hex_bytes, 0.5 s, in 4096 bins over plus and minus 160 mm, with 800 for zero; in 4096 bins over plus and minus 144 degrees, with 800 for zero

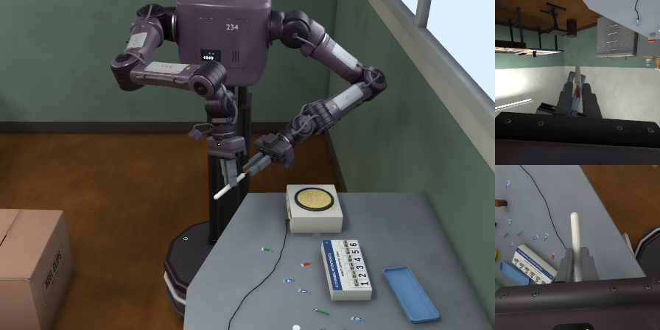R -32 839 1290, 13 94 -32, -61 33 72, 10. L 19 831 1338, -68 24 -69, 69 -10 -72, 14. Base. Camera 1056, 1 52 85, 100 -2 0

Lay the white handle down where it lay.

800800800800800800FFF7FB8028007FE801B50E00800800800
